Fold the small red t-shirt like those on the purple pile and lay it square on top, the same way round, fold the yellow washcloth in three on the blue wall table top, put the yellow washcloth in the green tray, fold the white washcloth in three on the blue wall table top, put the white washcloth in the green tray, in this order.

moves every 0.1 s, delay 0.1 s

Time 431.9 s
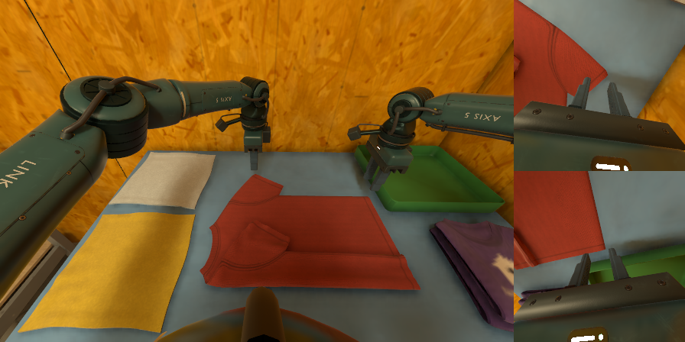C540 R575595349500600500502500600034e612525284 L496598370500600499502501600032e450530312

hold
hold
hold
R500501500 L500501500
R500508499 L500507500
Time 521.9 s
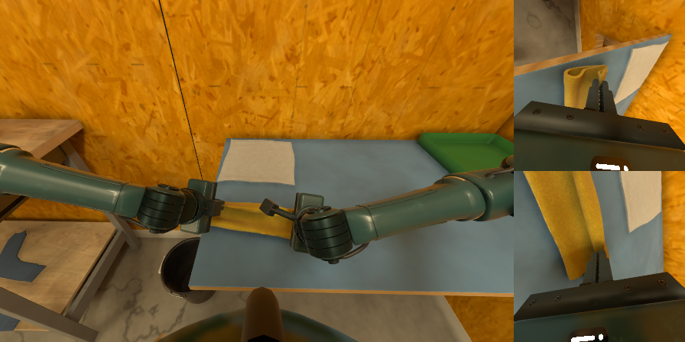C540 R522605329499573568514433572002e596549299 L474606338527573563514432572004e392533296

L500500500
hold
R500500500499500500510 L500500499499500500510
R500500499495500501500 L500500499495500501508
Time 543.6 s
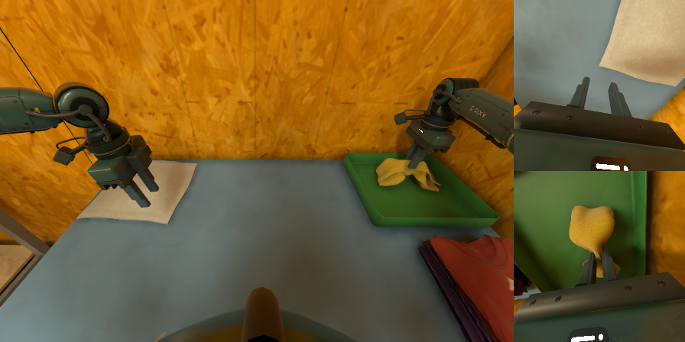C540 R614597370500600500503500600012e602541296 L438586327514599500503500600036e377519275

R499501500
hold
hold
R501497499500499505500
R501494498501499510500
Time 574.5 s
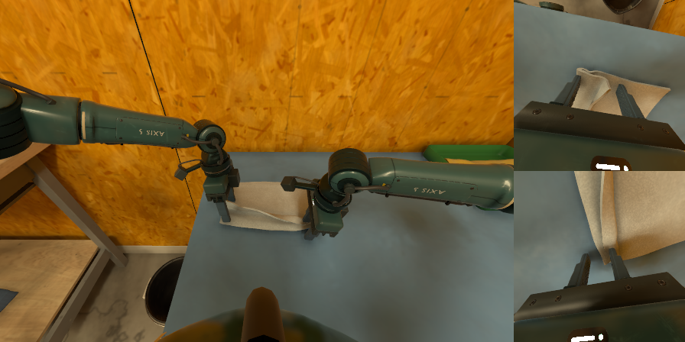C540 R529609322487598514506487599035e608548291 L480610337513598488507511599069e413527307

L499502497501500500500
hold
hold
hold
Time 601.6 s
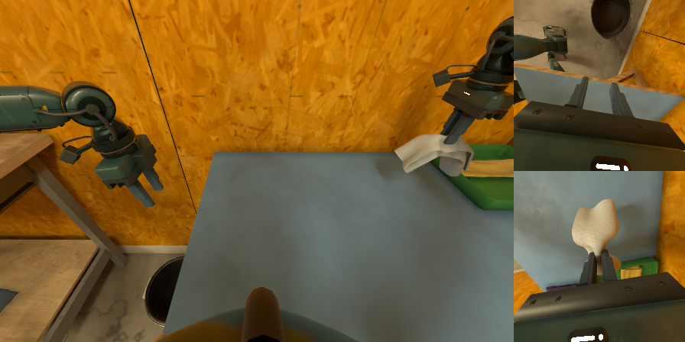C540 R616567359500600500501500600011e612530285 L440586328514599500502500600039e379518277

hold
B500499500
B500496500
B500492500
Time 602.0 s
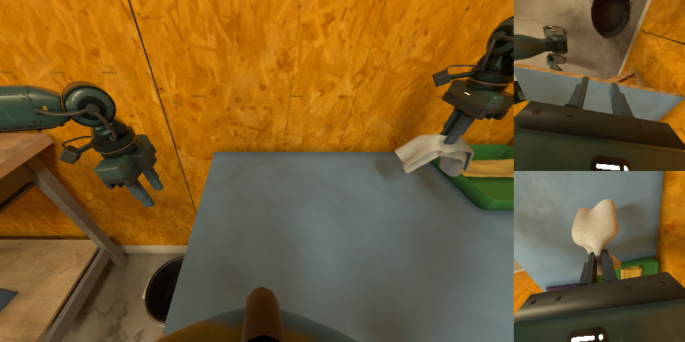C540 R616567359500600500501500600011e612530285 L440586328514599500502500600039e379518277

B500487500
B499483500
B499480500
B499476500
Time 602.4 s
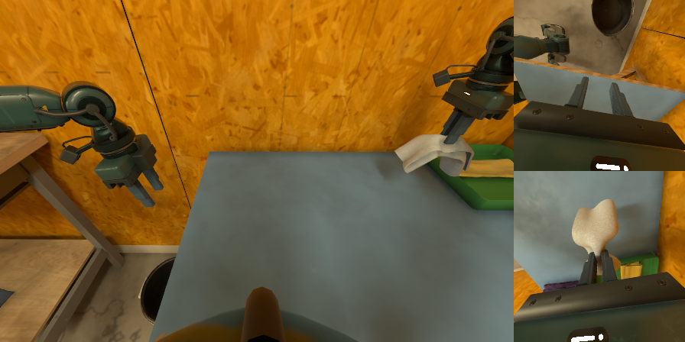C540 R616568359500600500501500600011e611530285 L440586328514599500502500600039e378518277

B499472500
B499469500
B499467500
B499465500
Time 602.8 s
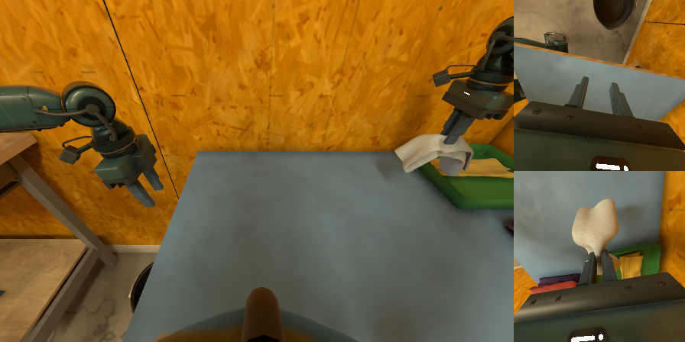C540 R616567359500600500501500600011e611530286 L440586328514599500502500600039e377518277

B499463500
B499461500
B498460500
B498460500
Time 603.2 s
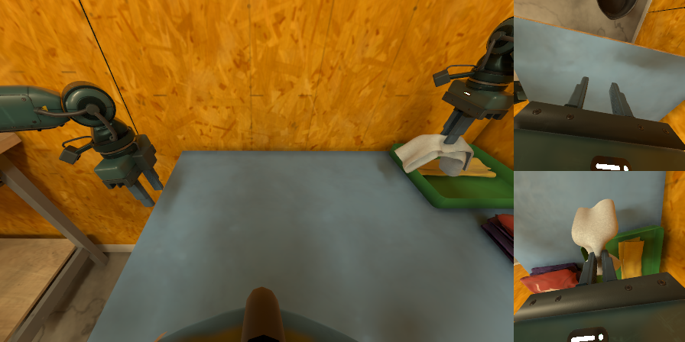C540 R616568359500600500501500600011e610530286 L440586328514599500502500600039e377518277

B498460500
B499461499
B499462499
B499463500
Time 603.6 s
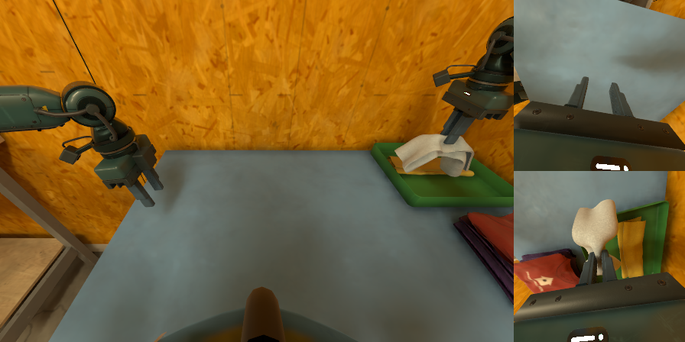C540 R616568359500600500501500600011e610530286 L440586328514599500502500600039e377518277

B499465500
B499468500
B499471500
B499473500
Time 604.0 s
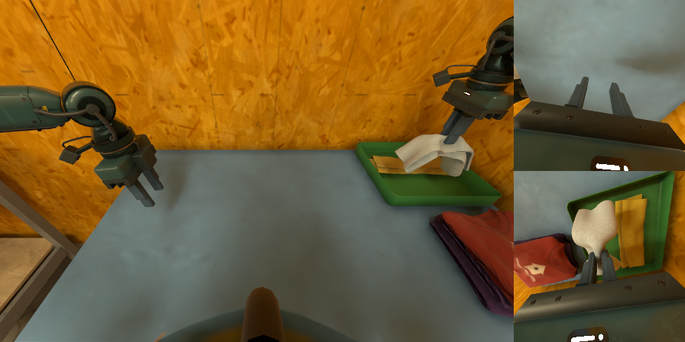C540 R616568359500600500501500600011e611530285 L440586328514599500502500600039e377518277

B499477500
B499481500
B499485500
B500490500
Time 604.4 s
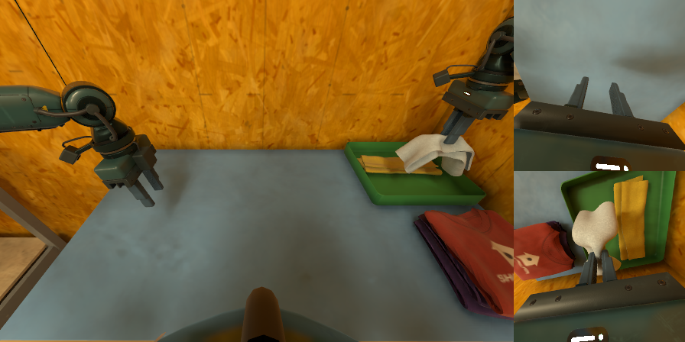C540 R616568359500600500501500600011e612530285 L440586328514599500502500600039e378518277

B500494500
hold
hold
hold
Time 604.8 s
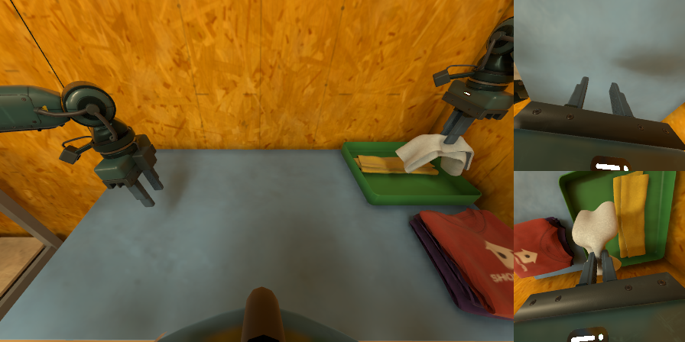C540 R616568359500600500501500600011e612530285 L440586328514599500502500600039e379518277

hold
hold
hold
hold
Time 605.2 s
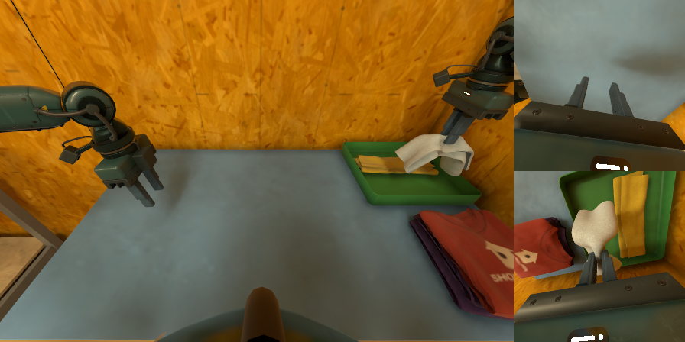C540 R616567359500600500501500600011e612530285 L440586328514599500502500600039e379518277

hold
hold
hold
hold
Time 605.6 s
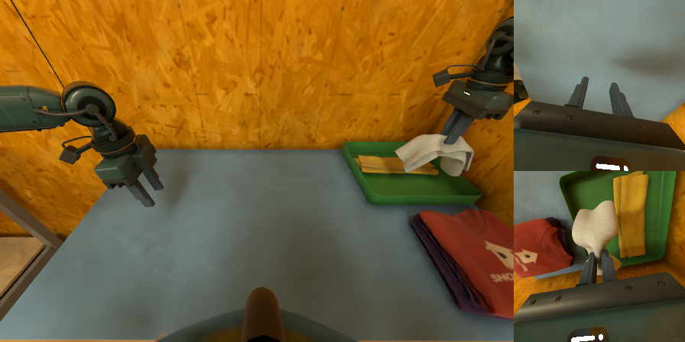C540 R616567359500600500501500600011e612530285 L440586328514599500502500600039e379518277

hold
hold
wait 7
R501502500
R503505501
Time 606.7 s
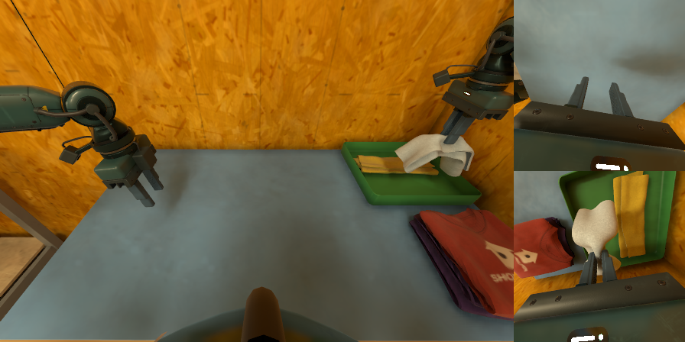C540 R616568359500600500501500600011e612530285 L440586328514599500502500600039e379518277

R505508501
R506510501
R508513502
R509515502
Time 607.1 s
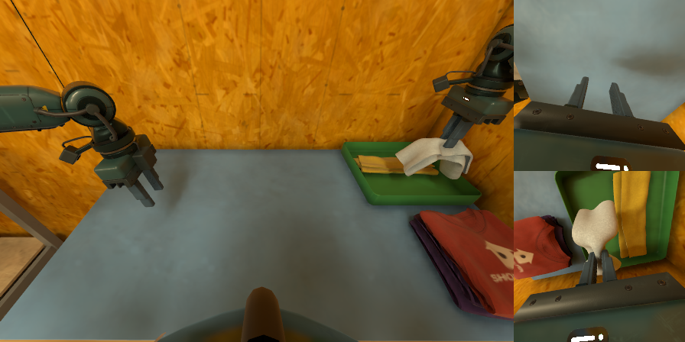C540 R618571359500600500501500600011e613531285 L440586328514599500502500600039e379518277

R508517502
R507517501
R506518501
R506519501
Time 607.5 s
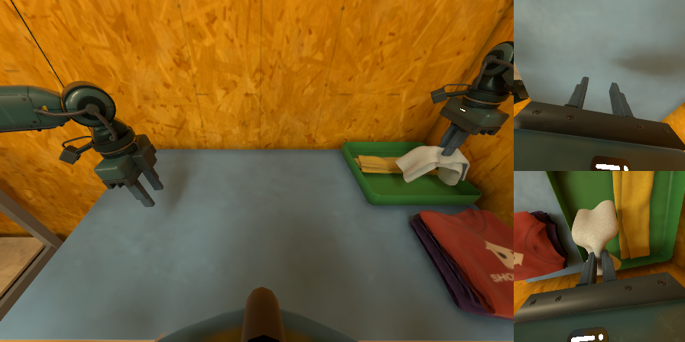C540 R621578360500600500501500600011e613534286 L440586328514599500502500600039e379518277

R505519501
R503519501500500501500
R500516501500500503500
R496514501501500506500
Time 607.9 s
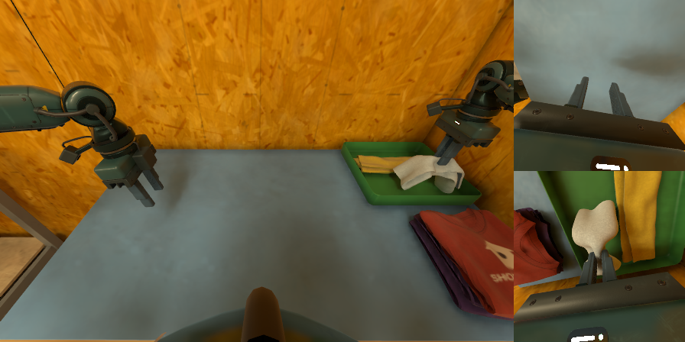C540 R623586360499600500502500600011e613537286 L440586328514599500502500600039e379518277

R493512501501500508500
R491512500500500510500
R490510501500500511500
R492509500500500511500
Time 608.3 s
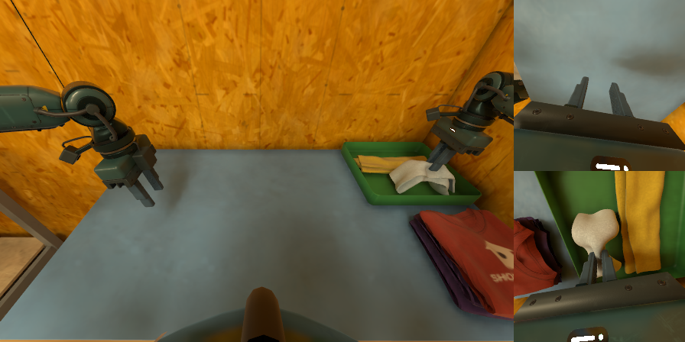C540 R620591361487599500502500600011e613540286 L440586328514599500502500600039e379518277

R494507500501500509500
R495506500501500508500
R496504500500500506500
R497502500500500504500
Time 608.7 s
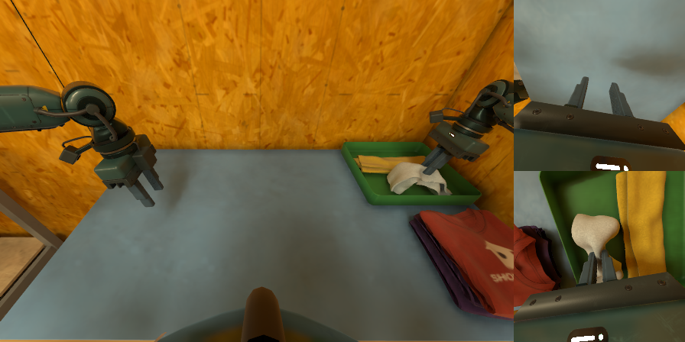C540 R618594361475597501502500600010e612542287 L440586328514599500502500600039e379518277

hold
hold
hold
R500497501500500502500
R499494501500500503500
